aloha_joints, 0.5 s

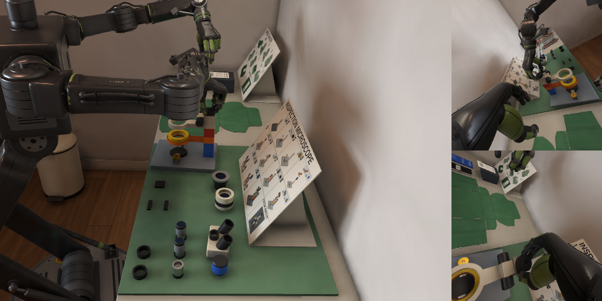R joints 89 16 -93 92 58 -64 56, 527 57 215, -1 0 -100, 88 47 -1, 29, tips 16 25 124, 24 69 125, 6 68 125, -10 41 57, -22 41 51. L joints 86 44 -69 50 123 -92 -75, 569 292 313, 1 -18 -98, -9 98 -18, 51, tips 15 -14 124, 24 -80 125, 6 -80 125, -10 -41 66, -21 -39 59. Torso joints 441. Base. Camera 208 -1028 778, 28 79 -54, 95 -30 6
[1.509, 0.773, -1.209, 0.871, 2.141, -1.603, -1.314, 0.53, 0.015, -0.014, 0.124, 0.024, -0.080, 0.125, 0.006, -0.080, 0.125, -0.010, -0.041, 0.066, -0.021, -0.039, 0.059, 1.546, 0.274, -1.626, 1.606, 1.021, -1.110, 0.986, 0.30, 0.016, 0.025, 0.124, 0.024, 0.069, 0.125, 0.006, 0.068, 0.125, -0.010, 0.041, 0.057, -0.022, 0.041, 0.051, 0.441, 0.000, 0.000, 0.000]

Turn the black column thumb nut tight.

[1.514, 0.770, -1.210, 0.870, 2.141, -1.605, -1.310, 0.53, 0.015, -0.014, 0.124, 0.024, -0.080, 0.125, 0.006, -0.079, 0.125, -0.010, -0.041, 0.066, -0.021, -0.039, 0.059, 1.531, -0.026, -1.605, 1.374, 0.927, -1.750, 1.881, 0.14, 0.016, 0.036, 0.121, 0.023, 0.062, 0.123, 0.006, 0.062, 0.123, -0.010, 0.042, 0.056, -0.021, 0.041, 0.052, 0.439, 0.000, 0.000, 0.000]
